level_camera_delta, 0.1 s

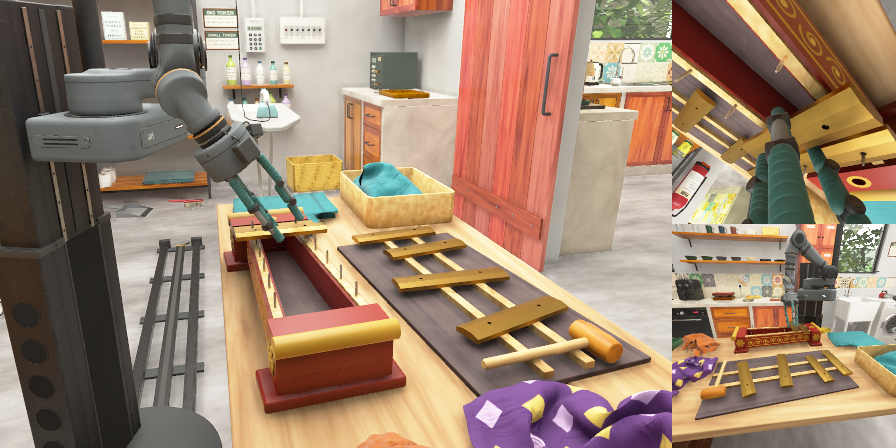R -101 312 924, 52 84 15, -81 55 -20, 52. Base. Camera 440, 0 32 95, 100 0 0

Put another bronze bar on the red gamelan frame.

R500504500500500500488 B500500500
